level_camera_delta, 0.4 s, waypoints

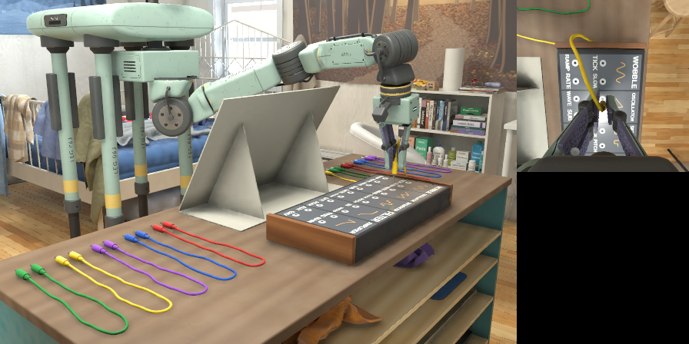R 307 250 1106, 11 98 13, 76 0 -65, 11. Base. Camera 368, 0 24 97, 100 0 0

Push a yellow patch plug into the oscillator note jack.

R499510498499500500495 B500500500
